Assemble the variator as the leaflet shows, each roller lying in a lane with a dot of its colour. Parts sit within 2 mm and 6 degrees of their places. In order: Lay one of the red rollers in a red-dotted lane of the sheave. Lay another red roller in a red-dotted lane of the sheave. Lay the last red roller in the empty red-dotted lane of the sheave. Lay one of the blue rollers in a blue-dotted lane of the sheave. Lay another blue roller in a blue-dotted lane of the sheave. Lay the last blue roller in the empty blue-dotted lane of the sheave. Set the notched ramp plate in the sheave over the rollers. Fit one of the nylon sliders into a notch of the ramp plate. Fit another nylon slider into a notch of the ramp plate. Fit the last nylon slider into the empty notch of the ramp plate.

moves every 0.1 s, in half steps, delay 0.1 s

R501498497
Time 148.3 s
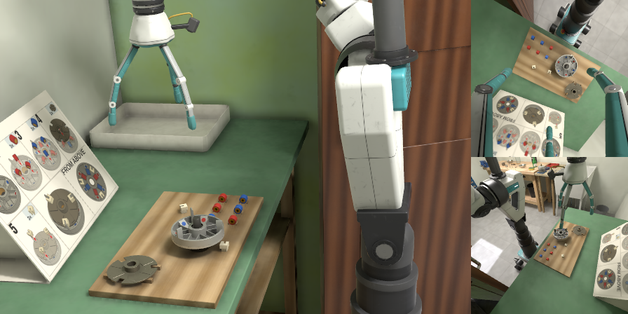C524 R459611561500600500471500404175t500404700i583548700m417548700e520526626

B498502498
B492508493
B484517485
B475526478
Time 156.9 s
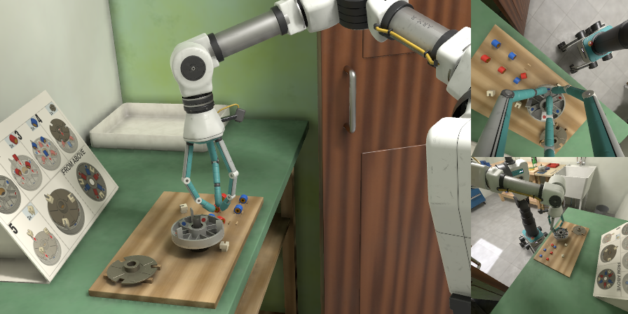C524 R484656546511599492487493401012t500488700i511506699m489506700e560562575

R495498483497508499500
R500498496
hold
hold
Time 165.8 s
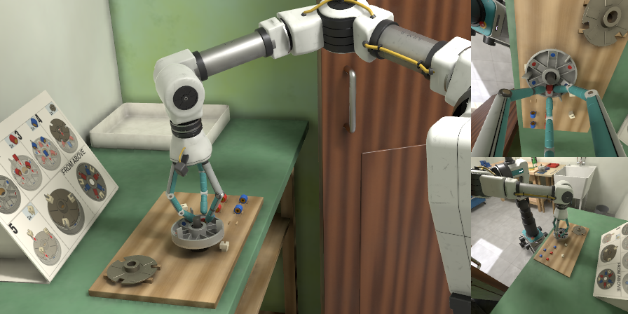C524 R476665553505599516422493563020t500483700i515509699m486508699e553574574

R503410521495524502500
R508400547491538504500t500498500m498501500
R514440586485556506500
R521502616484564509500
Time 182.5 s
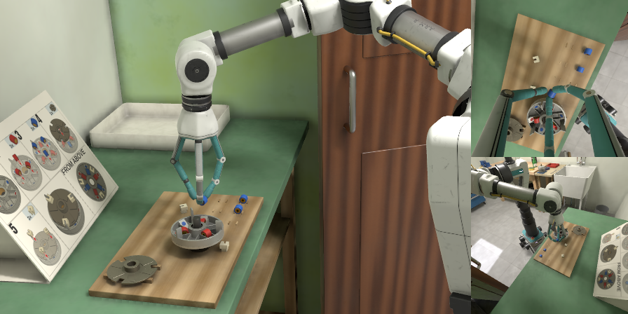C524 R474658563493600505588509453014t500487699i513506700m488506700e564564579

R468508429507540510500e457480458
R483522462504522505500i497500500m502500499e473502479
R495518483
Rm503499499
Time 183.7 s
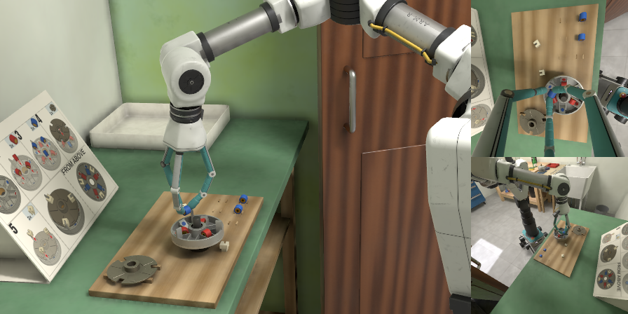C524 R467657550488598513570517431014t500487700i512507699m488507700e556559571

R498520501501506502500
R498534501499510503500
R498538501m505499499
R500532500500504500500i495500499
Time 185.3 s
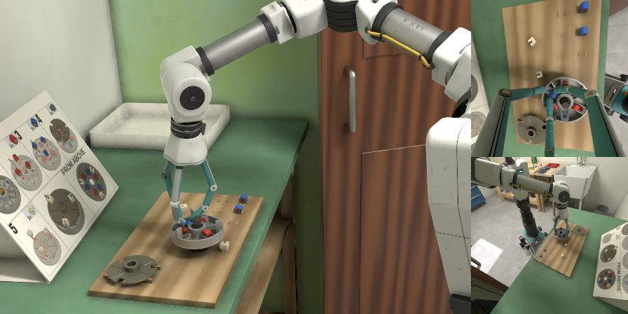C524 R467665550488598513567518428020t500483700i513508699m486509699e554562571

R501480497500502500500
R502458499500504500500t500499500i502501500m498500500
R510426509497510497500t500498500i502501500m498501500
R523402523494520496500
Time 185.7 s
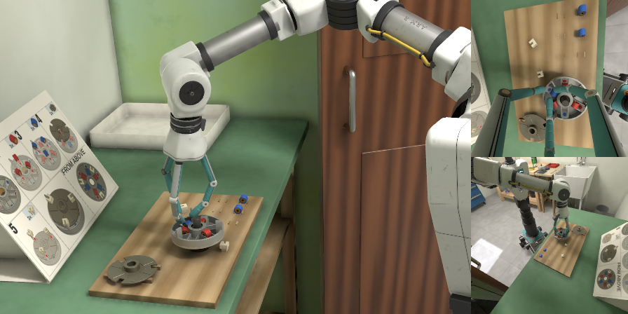C524 R467661551488598513566517427022t500483700i515509699m485509699e555561571

R551418550490530493500
R577454575490538491500e570486543
R594508589487542490500e577508555
R597548595485544491500
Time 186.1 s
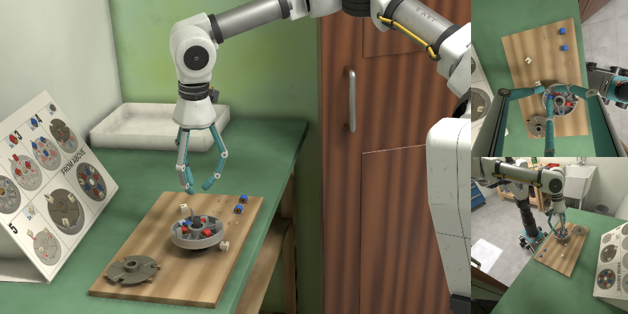C524 R476650559493599509554511416024t500481700i516509699m484510700e563556575

R591574587486542493500e573560566
R583584579488538492500e567572562
R567574562491528495500
R549560546494520496500
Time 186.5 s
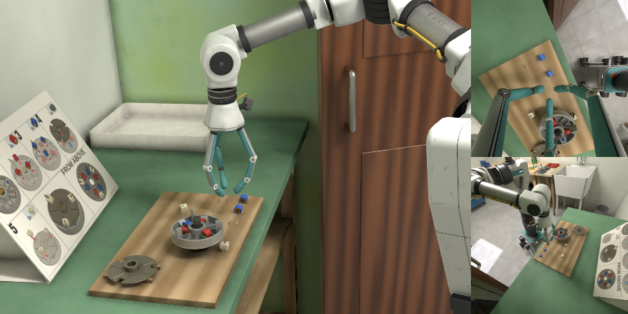C524 R491661574499600502533502406025t500481700i516509699m484510699e576563585

R528538525
R513522510
hold
R501500497
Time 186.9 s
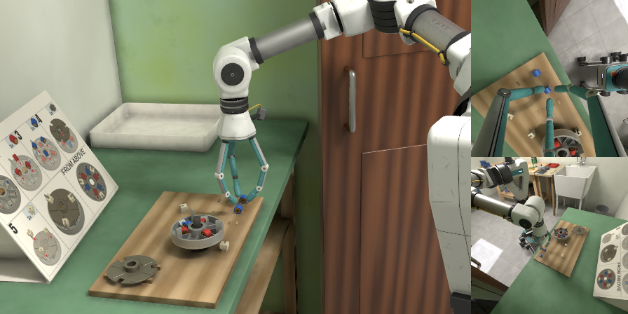C524 R496668578500600500527500404025t500481700i516509699m484510699e581569589

hold
hold
R499514498
R499530498
R501534497
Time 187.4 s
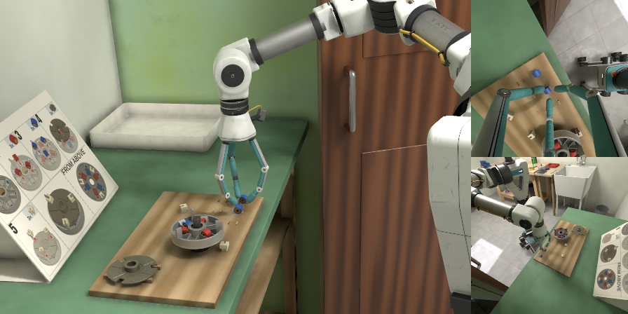C524 R496670578500600500527500404025t500481700i516509699m484510700e581569589

R501524497t500503500i498499500m502498500
Rt500505500i496498500m504497500
Rt500505500i496498500m504497500
Rt500502499i498498499m503499499
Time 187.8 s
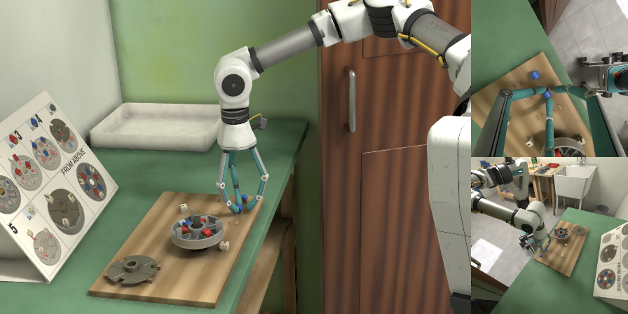C524 R496674578500600500527500404018t500485700i513508699m487508700e580571589

R498496496t500503499i497498499m504498499
R498484490500498500500t500503499
R493468479499492498500m503497499
R479454452499480494500
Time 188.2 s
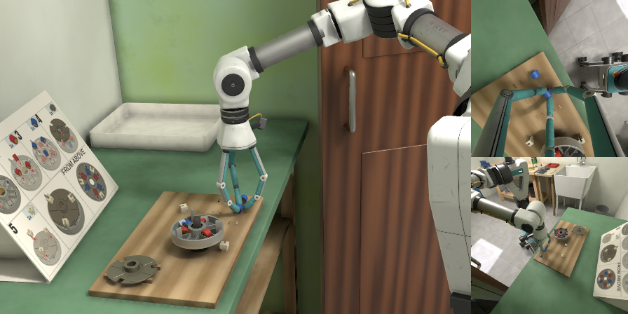C524 R496673578500600500527500404013t500487699i510506698m488508699e580571589

R467446425500468489500
R454444400499454483500
R449442385500444480500e403478440
R450446382500442480500e399478431
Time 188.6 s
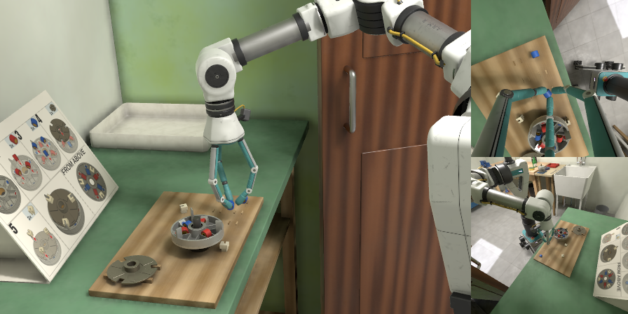C524 R491665566507600500545497411013t500487699i510506698m488508699e572568585

R453452390501448482500
R463464411501462488500
R473476433501476493500
R485488461
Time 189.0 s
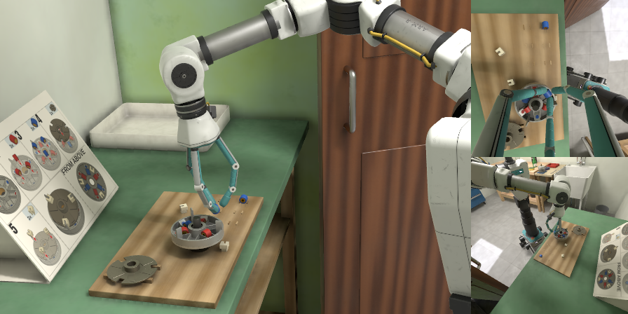C524 R484657549516599504567492426013t500487699i510506698m488508699e556564574

R494496481
Rm502496499
R501500497500500500500
hold
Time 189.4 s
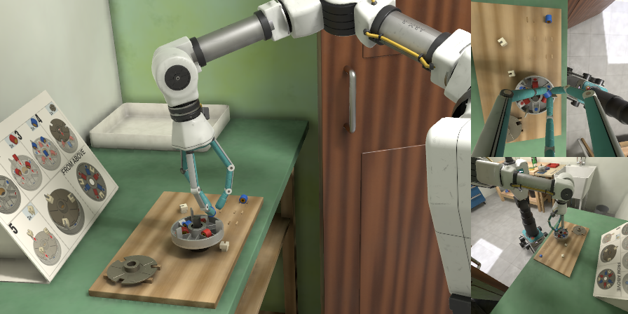C524 R482657546516599504570492429013t500487699i510506698m488507699e553564571

hold
R502516499499504498500
R503532501497506497500
R503542501
R502536499
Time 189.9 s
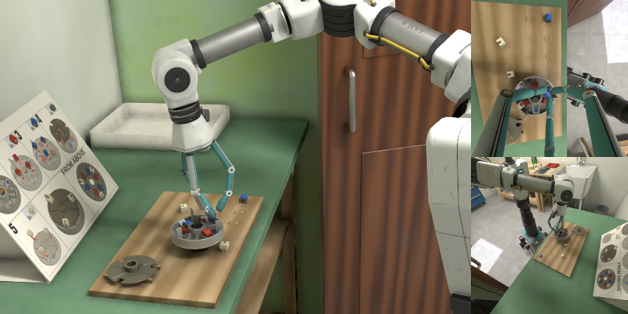C524 R483659546517598503569491428013t500487699i510506698m488507699e553565571

R501524497500502500500
R501512497t500502500m502497499
R501506497t500501500m501499500
Rt500499500m499500500
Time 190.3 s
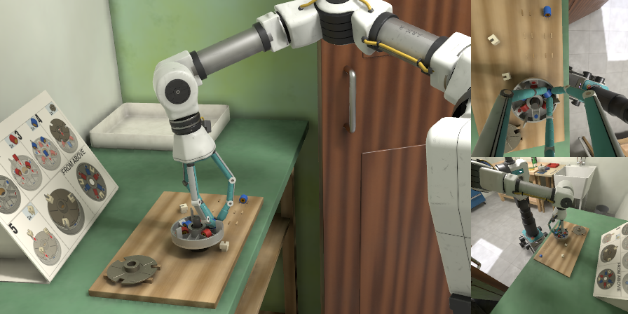C524 R483664546518598502567489427013t500486699i510506698m488507699e552569572

Ri501501500m499501500
Rt500498500i502501500m498501500
hold
hold
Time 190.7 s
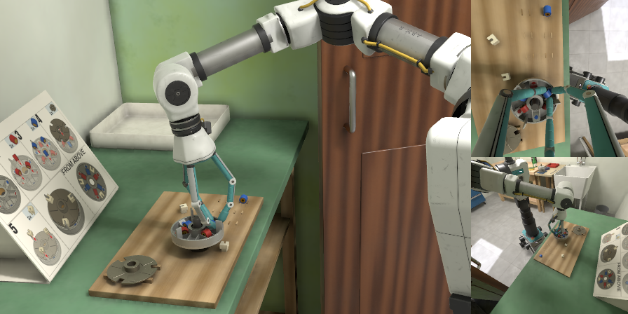C524 R483665546518598502567489427016t500485699i511506698m486508700e552569572

Ri502501501
hold
Ri502501501
Rt500499500
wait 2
R501474497501498502500
R503448503501494502500t500498500i503502500m498501500
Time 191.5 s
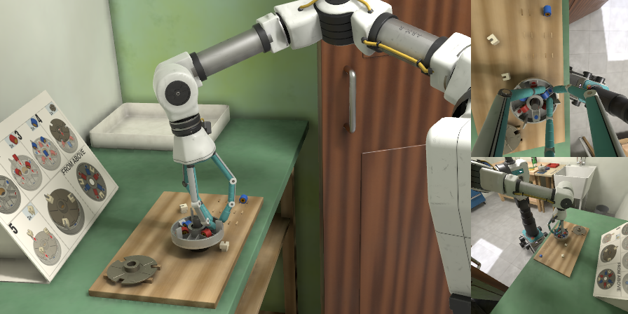C524 R483665546518598502567489427020t500483700i514508700m486509700e552569572

R510412522500484504500
R519400548499474507500i502501500
R531426589497462512500
R539470623495456513500e590496561
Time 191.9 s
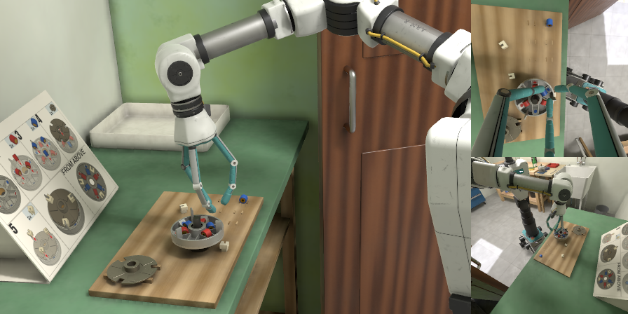C524 R484654550515599503573491432025t500481700i516509700m484510700e556563573

R545520640495450513500
R546552644495450513500
R543574632495452513500
R540582620494458511500
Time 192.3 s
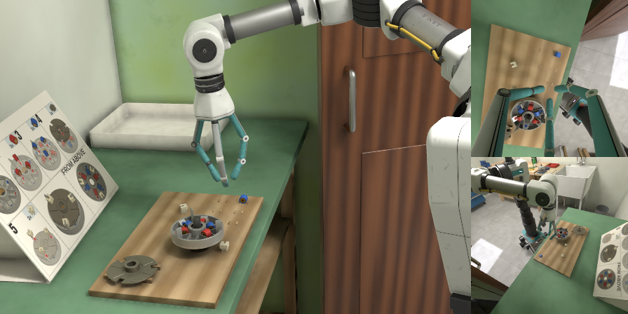C524 R490653571507600503589496454025t500481700i516509700m484510700e572565584

R531574595495468509500
R522558569498478505500
R512534536
R505516515501494502500
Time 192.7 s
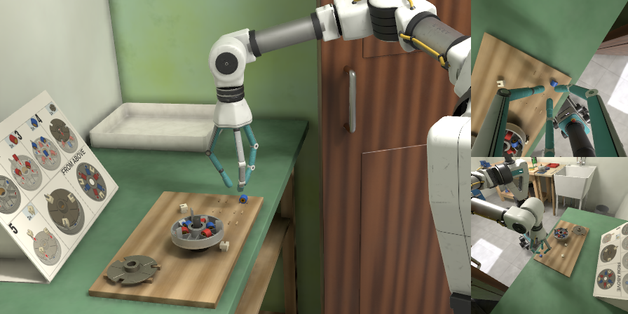C524 R495666589501600500596499473025t500481700i516509700m484510700e582574591

hold
hold
hold
hold
R500516496500502500500
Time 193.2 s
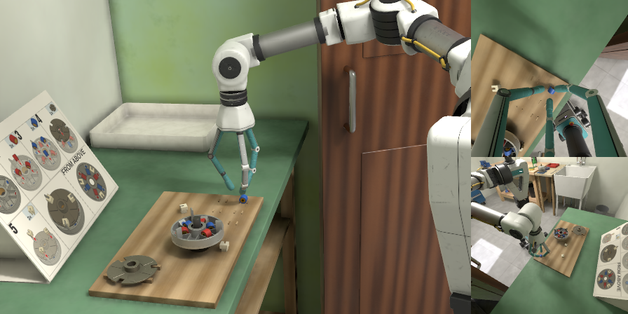C524 R496668592500600500597500475025t500481700i516509700m484510700e583576592

R500532496
R500536496
R501524497t500503500i497499500m503498500
Rt500505500i496497500m505497500
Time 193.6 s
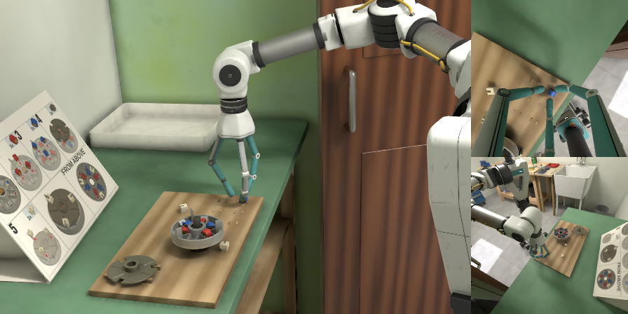C524 R495673591500600500597500475025t500481700i516509700m484510700e582578592

Rt500505500i496497500
Rt500503499i496498499m504497499
R500496496t500502499i496498499m504498498
R495482485500494500500t500501500i498500500m501500500
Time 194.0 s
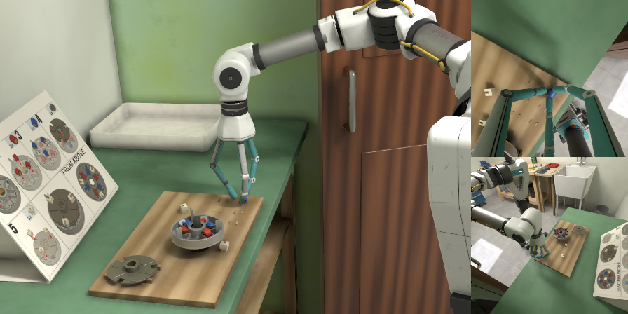C524 R496674591500600500597500475014t500487699i512506699m488506700e582579592

R489464470501484502500t500500501m501500500
R473448435502460504500e482474488
R462444405501436508500e474472485
R455446384500414509500i497500500m502500500
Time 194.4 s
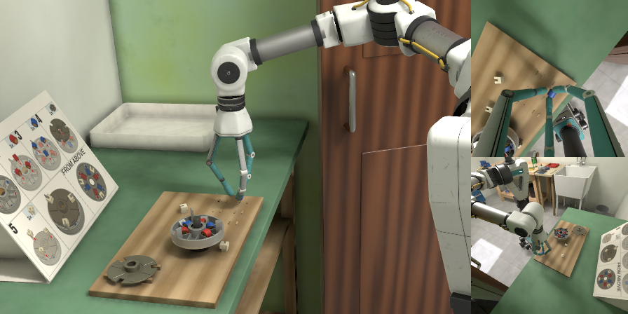C524 R493669586499600500599501487014t500487700i512507700m487506700e582576591

R452450381499404512500i497500499m503500499
R454454387496398511500i497499499
R454458391496396511500
R454462391493396510500m503500499
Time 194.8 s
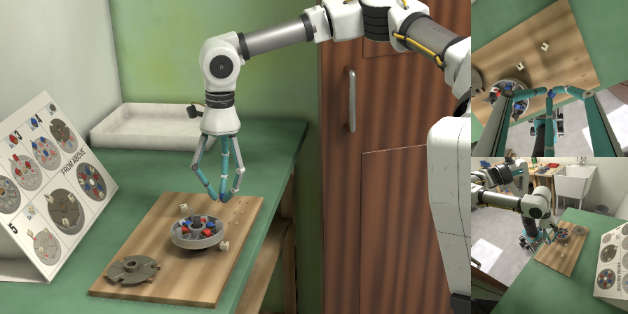C524 R485661567493600497591507540014t500487700i512507700m488507700e576573588

R452466388492396508500e450510476
R450470382490400507500i497499499m504500499e438512468
R446476379490406507500
R454494396492426506500i496499499m504499499
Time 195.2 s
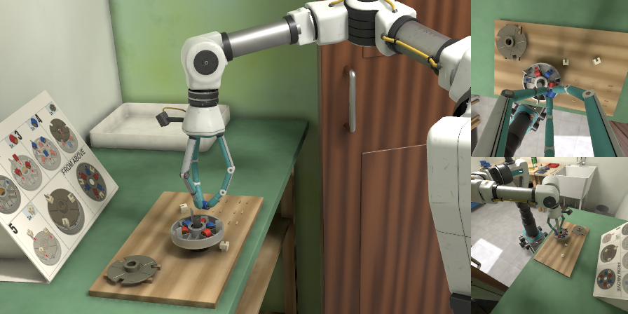C524 R477655548493599489553513584014t500487700i512506700m488507700e567574584

R466508423495448502500
R482514455496472502500
R493510479m504499499
hold
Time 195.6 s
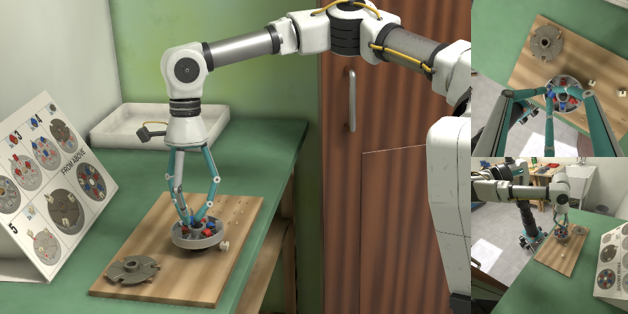C524 R471656535496599484526517595014t500487700i512506700m488507700e558577579

R501500497i495500498
hold
Rm505499499
hold
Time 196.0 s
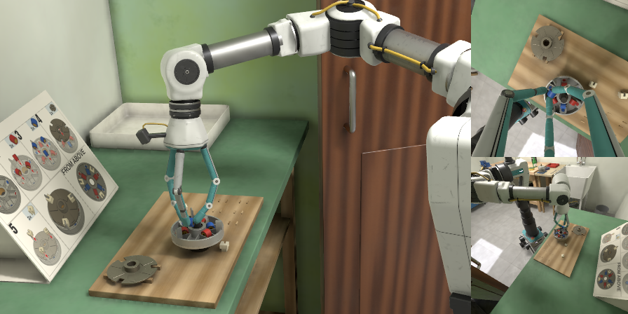C524 R471657535495598483526518595014t500487700i511506699m488507700e558578579

hold
hold
R501516497502502499500
R501532497i495500499
R502542495m506499498
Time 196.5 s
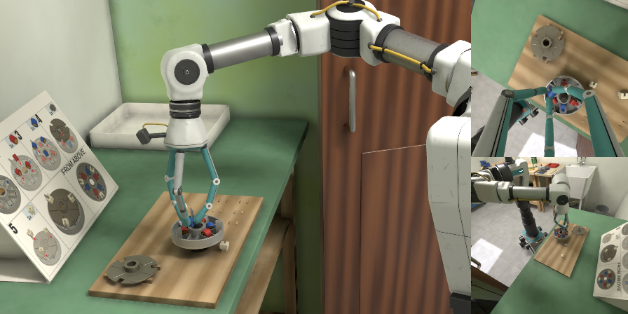C524 R471657535495598483526517595013t500487700i512507699m488507700e558578579

R501538497500502500500
R501524497
R501514497t500497500i497500499m503500499
Rt500496500i498501499m502501499
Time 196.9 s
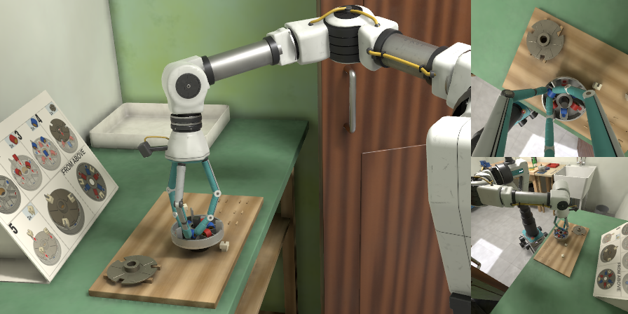C524 R471664535496599484527517595013t500487700i512507700m489506700e557581579

Ri499502499m501502499
hold
Rm501501499
Ri499500500m500500499
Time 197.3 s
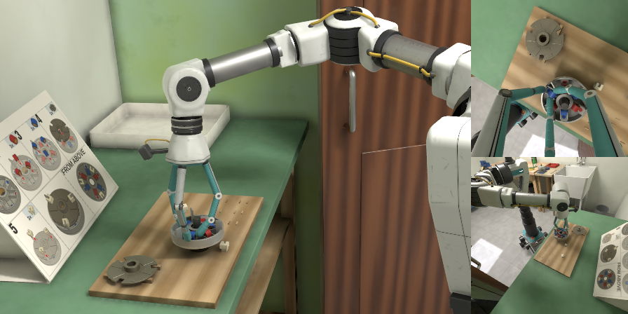C524 R471665535495599483527517595018t500483700i513509699m488508699e557582579

Ri500499500
hold
hold
Ri501500500m499500501
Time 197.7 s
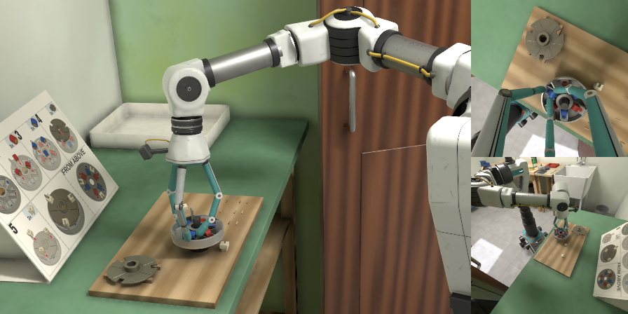C524 R471665535495599483527517595019t500483700i513508699m487509698e557582579

hold
Rm499500501
R501490497
R498470496502504499500
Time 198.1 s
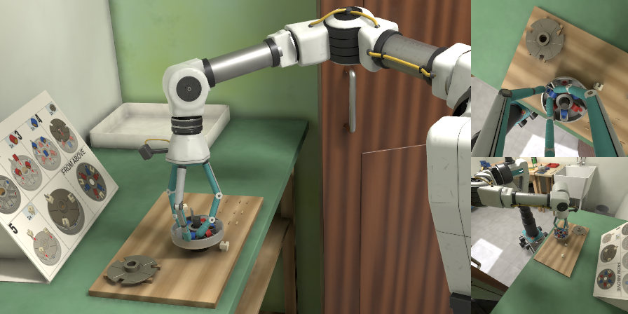C524 R471665535495599483527517595020t500483700i514508699m486509699e557582579

R490448491504512498500t500496500i504502500m496502500
R467426480507526497500t500491500i508504500m492504500
R437432467511540495500
R406470452516556493500
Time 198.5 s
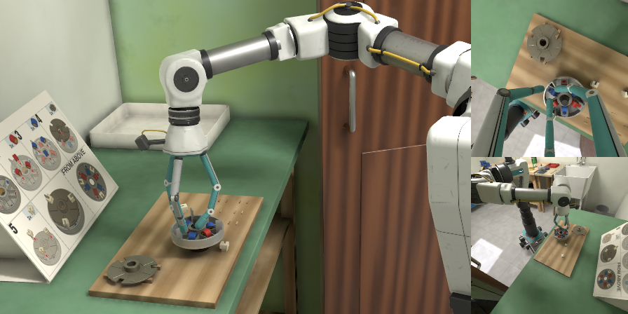C524 R470658534495599485533516593029t500479700i518510699m482511700e556578577

R387516443517564490500e388496381
R386554441517564490500
R398564449514554492500
R424558462511540495500
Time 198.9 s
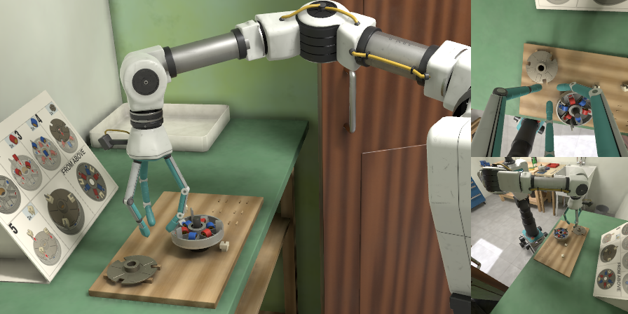C524 R453657527498600495562505578038t500475700i522512699m478513700e539575560

R449544474507524497500
R476528486504512500500
R490514493
hold
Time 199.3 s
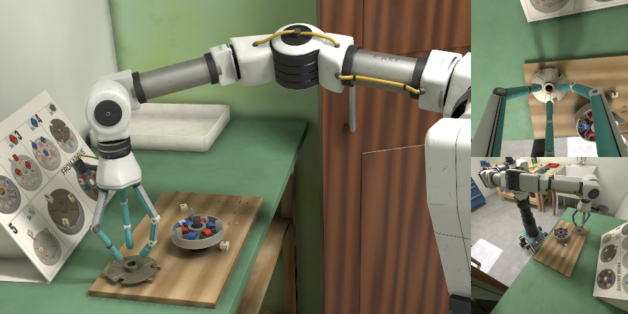C524 R443666522501600500575499566038t500475700i522512699m478513700e528582545

hold
hold
hold
hold
R503516497
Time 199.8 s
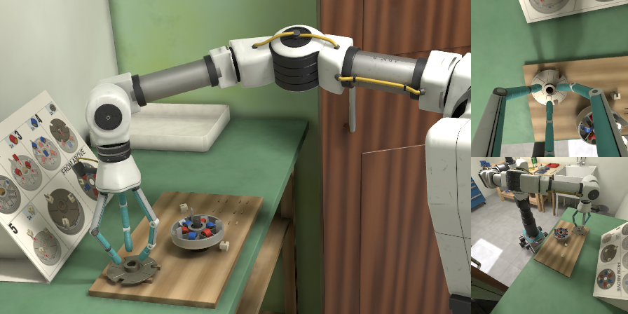C524 R442667522500600500576500565038t500475700i522512699m478513700e528583545

R503532497
R503536497
R501524497t500504500i498499500m503498500
Rt500506500i496498500m505497500
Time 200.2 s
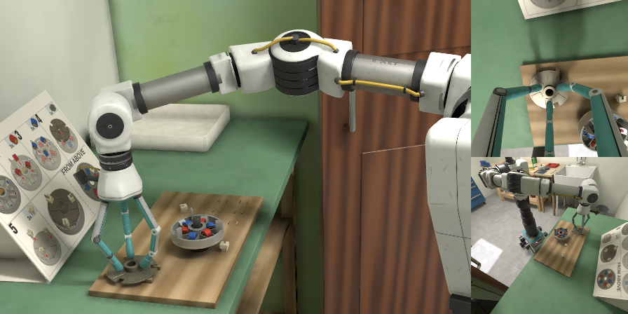C524 R442672522500600500576500565038t500475700i522512699m478513700e528585546

Rt500506500
Ri496498500m503498500
Rt500505499i495497499m505497499
Rt500509497i490494497m511493496
R503494497t500513495i485491494m516491493
R504474498500502500500t500510497i488493496m513493496
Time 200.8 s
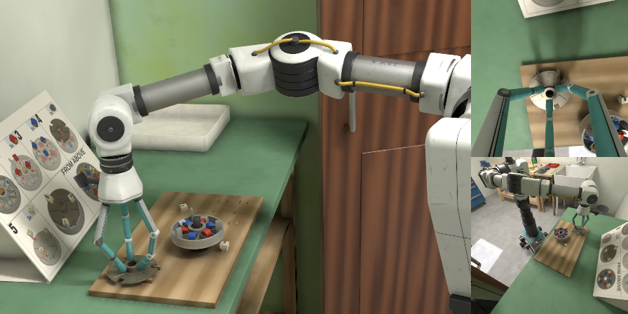C524 R442673522500600500576500565025t500482699i517510699m484510700e528585546

R508448503500506500500t500508497i490494496m511493496
R526416515500516500500t500510497i486493495m514490495
R550398533500524500500
R583404555500534500500t500511497i485492495m516490494
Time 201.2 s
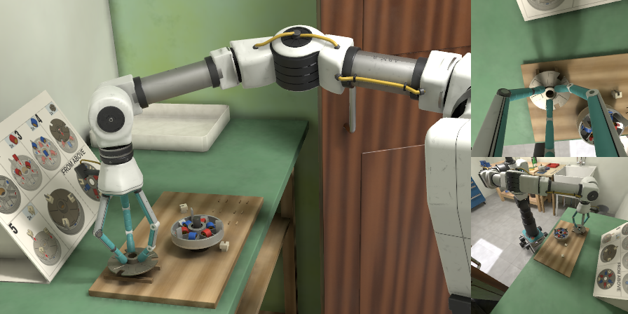C524 R444666523500600500578500563023t500483699i516509699m484510699e529582547

R609426572500538500500m517490493
R622460582500540500500e603446608
R621484580499536498500i486492495m516491494
R602500566499528498500
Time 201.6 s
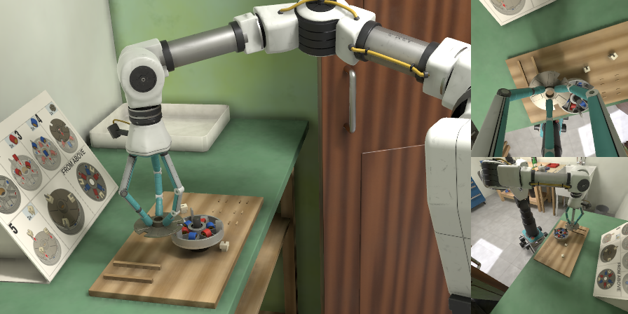C524 R459654534499600500589501546023t500483699i516509699m484509699e543570563

R575508546499518498500
R544510524
R519506509t500510497i487493495m514491495
R504502500
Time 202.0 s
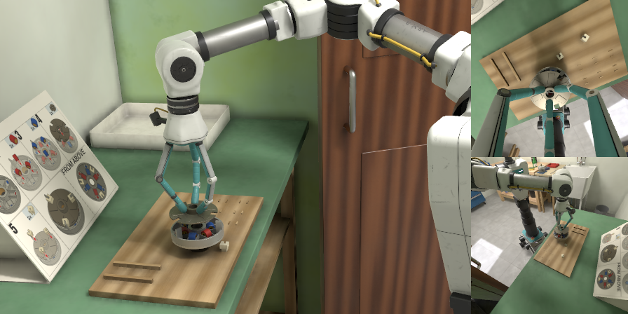C524 R473655543499600500594501534023t500483699i516509699m484509699e556567574

Rm515491494
Ri486493495
Rt500511497m516491494
hold
